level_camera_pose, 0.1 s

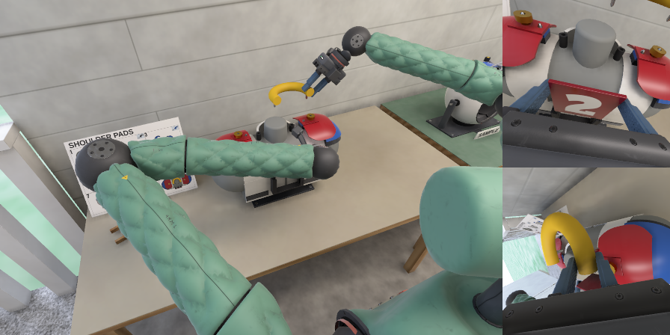R 179 465 905, -67 74 -6, 71 66 23, 31. L 95 576 695, -28 50 82, 95 0 32, 108. Base. Camera 827, -4 67 74, 100 6 0
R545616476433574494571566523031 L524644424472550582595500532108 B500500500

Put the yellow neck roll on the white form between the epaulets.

R535619464431572497570567524021 L524644424472550582595500532098
